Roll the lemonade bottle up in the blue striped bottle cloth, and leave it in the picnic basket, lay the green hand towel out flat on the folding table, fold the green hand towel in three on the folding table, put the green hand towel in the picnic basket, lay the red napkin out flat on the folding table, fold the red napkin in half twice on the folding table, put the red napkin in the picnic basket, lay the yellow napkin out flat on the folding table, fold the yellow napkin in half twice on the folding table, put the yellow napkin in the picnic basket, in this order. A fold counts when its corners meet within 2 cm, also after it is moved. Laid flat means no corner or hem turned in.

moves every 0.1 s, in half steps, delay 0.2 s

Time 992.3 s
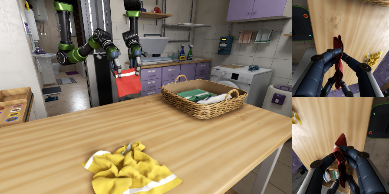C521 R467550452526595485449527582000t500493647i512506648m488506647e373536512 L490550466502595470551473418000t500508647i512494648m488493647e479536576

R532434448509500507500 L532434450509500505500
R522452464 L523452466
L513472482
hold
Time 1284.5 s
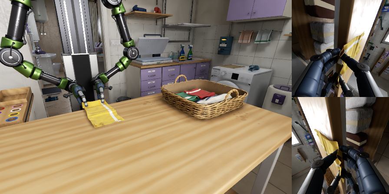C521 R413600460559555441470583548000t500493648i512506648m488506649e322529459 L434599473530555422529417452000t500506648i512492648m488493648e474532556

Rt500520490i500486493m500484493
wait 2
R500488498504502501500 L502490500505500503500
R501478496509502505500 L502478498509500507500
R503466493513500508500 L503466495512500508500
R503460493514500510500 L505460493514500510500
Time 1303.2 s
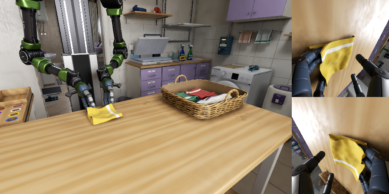C521 R434589427550574456460565564080t500452645i512548647m488550647e324532496 L454590443521575437540435436080t500548645i512453647m488449647e452533569

R490504516505500503500 L493514519505500503500m500490499
R490504516505500503500i500515498 L491512520507500503500i500471494m500492499
R490502516507500503500i500513498 L491512520505500503500m500495499
R490500516507500503500i500512499 L491510518505500503500i500473495m500497500
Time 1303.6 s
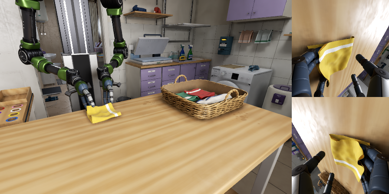C521 R433589429549576458459563566081t500452645i512552646m488548647e323531496 L453589445519577439541437434083t500548645i512450647m488446646e453532571

R490500516507500503500i500510499 L493510517505500503500i500475495m500499500
R490500514507500505500i500506499 L493508517507500505500i500477495m500501500
R490500514509502507500i500504499 L493508517509500507500m500504500
R490498512512502508500i500501500 L492506515511500506500i500481496m500508500
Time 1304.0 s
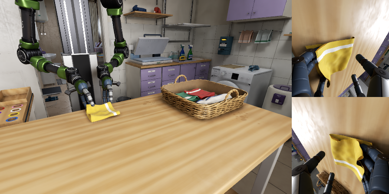C521 R432589432547579461458560568083t500452645i512556646m488548647e321531496 L451589447518579442542440432086t500548645i512447646m488443646e454532572

R492498512513500508500i500498500 L492504515513500508500i500484497m500508500
R492496512516500510500i500493501 L496502513516498510500i500487498
R494496511518500511500i500490501 L497500509518500511500i500491499
R495494509523500514500i500491501 L499496504521500515500i500496500
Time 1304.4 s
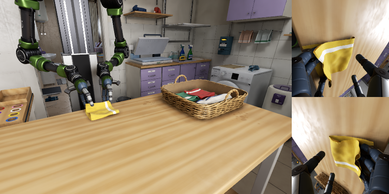C521 R430588434544583465456554572084t500452645i512558646m488548647e320530496 L450589449515583447544446428086t500548645i512441645m488450646e454531573

R497492507525500516500 L500492500523500516500i500502501m500501501
R499492504527498516500i500497500 L501488496525500516500i500510502
R500492502527498516500 L503486493525500516500i500516501
R504492499527498516500 L504486489527500516500i500515501
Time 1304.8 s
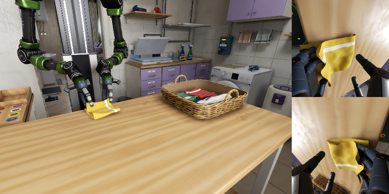C521 R429588435538589474453543577079t500452645i512549647m488548647e322531497 L450589451509590457548458423088t500548645i512435645m488452646e452532572

R504494497527500516500 L504488489525500516500
R504496497520500513500 L503492491518502513500
R502496500
R500498502
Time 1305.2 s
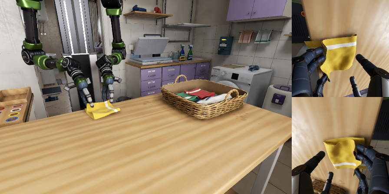C521 R429587435530595488449527582078t500452645i512548647m488548647e327532497 L450587450501595470551474418079t500548645i512451646m488453647e448533567

L500498502502500500500
hold
hold
hold
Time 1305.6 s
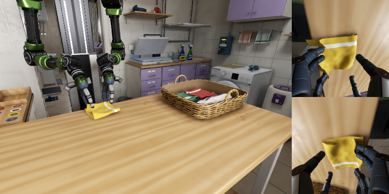C521 R429587435527596493449521583078t500452645i512548647m488548647e330533496 L450587449497597474551479417079t500548645i512452647m488453647e447534564

hold
R497500505 L495500505
R492500512498500498500 L492500512498500500500
R490500516 L490500516498500498500
R489500518498500498500 L489500518
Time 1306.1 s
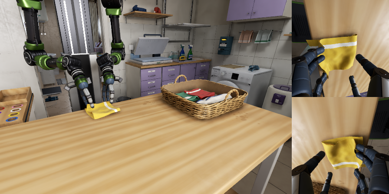C521 R429587435527596493449521583078t500452645i512548647m488548647e330533496 L450587449498597474551479417079t500548645i512452647m488453647e448534564

R489500518498500498500 L488500516498500498500
R490500516498500498500 L490500516
R490502516 L490502516498500498500
R490502516498500498500 L491502518
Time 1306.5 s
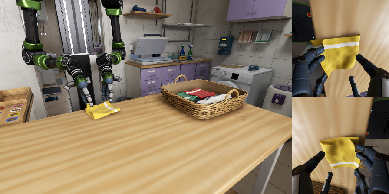C521 R427587438528596492449522583078t500452645i512548647m488548647e327532497 L449587452498596473551478417079t500548645i512452647m488453647e448533567

R490502516 L489504518
R490502516 L489502518498500500500
R490502516 L489502518498500500500
R490500516498500498500 L489502518
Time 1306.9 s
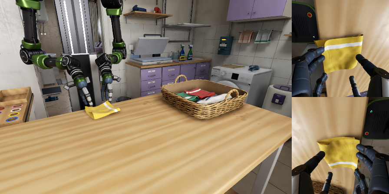C521 R426587440528595491449523583078t500452645i512548647m488548647e324531497 L447587454499596472551477417079t500548645i512452647m488453647e450533569

R490500516 L490502516498500498500
R490500516 L490502516
R488502516 L488502516
R488502516498500500500 L489502518
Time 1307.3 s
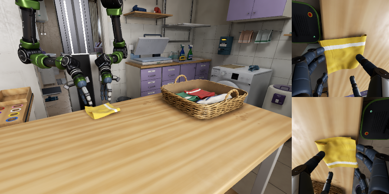C521 R425587442529595490449524583078t500452645i512548647m488548647e321530497 L446588457499596471551476418079t500548645i512452647m488453647e451532572

R489502518 L489502518498500500500
R491500518498500498500 L491500518
R491500518 L490500516498500498500
R491500518 L490500516
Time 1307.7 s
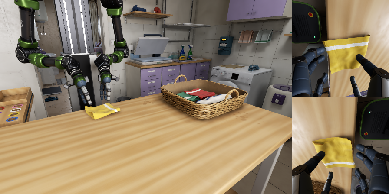C521 R423587445529595489449525582078t500452645i512548647m488548647e318529497 L444588459500596471551475418079t500548645i512452647m488453647e453531574

R491500518 L488500516
R488500516498500498500 L489500518
R488500516 L489500518498500500500
R488500516 L491500518498500498500
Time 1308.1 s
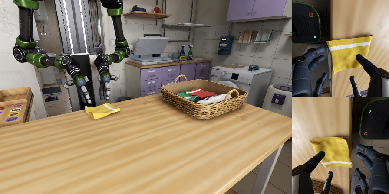C521 R422587448530595488449526582078t500452645i512548647m488548647e315528496 L443588462500595470551474418079t500548645i512452647m488453647e455530576

R491498518 L491498518
R490498516498500500500 L490498516498500498500
hold
R495500507
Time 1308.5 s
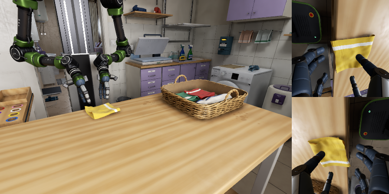C521 R420587450530594488450527582078t500452645i512548647m488548647e312527495 L441588464501595469551473418079t500548645i512452647m488453647e458529577

L498500502
hold
hold
R504506499498500498500 L503508504498500498500
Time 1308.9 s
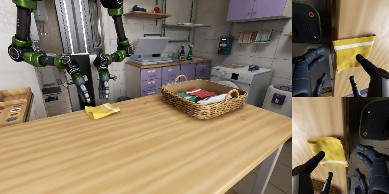C521 R419587451530594487449528582078t500452645i512548647m488548647e311527494 L440588465501595468551472418079t500548645i512452647m488453647e459529578

R510514500495500497500 L507514505495500497500
R514520500493500495500 L509520507493500495500
R516522499493498495500 L509522505493500495500
R514522498491498495500 L509524503491500495500
R510524496493500495500 L506524501
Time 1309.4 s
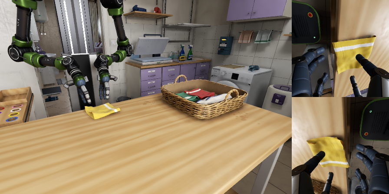C521 R420589451531594485450530581078t500452645i512548647m488548647e311527493 L441590466502594467550470419079t500548645i512452647m488453647e459528579

R507524495493500495500 L504524499493500497500
R505524493493500495500 L502524498493500497500
R505524493 L502524498493500495500
R505522493495500497500 L502522498
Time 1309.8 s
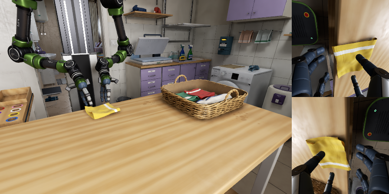C521 R422593450534592481450534580078t500452645i512548647m488548647e312528492 L443593466504593463550466420079t500548645i512452647m488453647e460528579

R503522495495500497500 L502522498495500497500
R503520495495500497500 L502520498495500497500
R501520496495500497500 L500518500
R501518496 L500516500
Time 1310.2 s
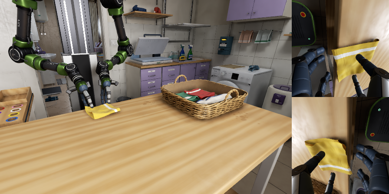C521 R423596449536591479451537579078t500452645i512548647m488548647e314528491 L443597465506592460549462421079t500548645i512452647m488453647e461528578

R502516498498500498500 L500514500498500498500
R502514498498500498500 L500512500
R500512500 L500512500498500498500
R500510500 L500510500
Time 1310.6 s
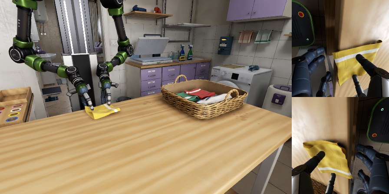C521 R424599448537590477452540578078t500452645i512548647m488548647e314528491 L443600465507591459549461422079t500548645i512452647m488453647e461528578

R500508500 L500508500
R500508500 L500506500
hold
L500504500
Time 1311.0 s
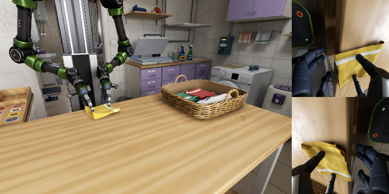C521 R424601448537590476452540578078t500452645i512548647m488548647e315529491 L443602465508590458548459422079t500548645i512452647m488453647e461529577

R500502500
hold
hold
hold
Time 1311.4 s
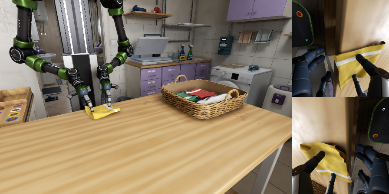C521 R424602448537590476452541578078t500452645i512548647m488548647e315529491 L443602465508590458548459422079t500548645i512452647m488453647e461529577

R500502502 L500502500
R498504502 Lt500500501
R497506505496500499500 L498504502496500499500
R495508505491500495500 L497506505493500495500
R495508507489500494500 L497508507489500494500t500499500
R495508509489500494500 L497508507488500492500
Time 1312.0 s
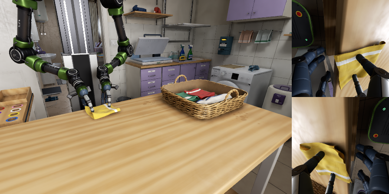C521 R423602449538589475452542577080t500451645i512548647m488548647e315529491 L443602465508590457548458423079t500549646i512452647m488453647e461529577

R495508509489500494500t500502501 L497508507488500492500
R495508509488500492500t500503501 L497508505488500492500t500497500
R495508507487500492500 L497508505488500492500
R495508507487500492500t500504500 L497508505487500492500
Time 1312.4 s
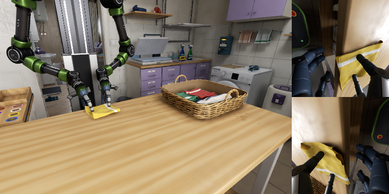C521 R423603449541586470454548574081t500449645i512548647m488548647e314528488 L443603466512586451546451426080t500550646i512452647m488453647e464529576

R495508507487500492500t500505500 L497508505487500494500t500496500
R495508505488500492500 L497508505487500494500
R497508505488500492500t500505500 L498508502489500494500t500496500
R497508505488500492500 L498508502488500492500t500496500
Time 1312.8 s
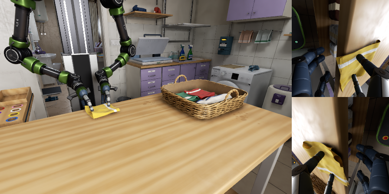C521 R422604450545581463456556571080t500451646i512548647m488548647e313528484 L442604466516582445544444430080t500549645i512452647m488453647e467529574

R497508505487500494500 L498508502488500492500
R496508503487500494500 L498508502488500492500
R498508502487500494500t500505500 L498508502488500492500t500496500
R498508502488500492500 L498508502488500492500
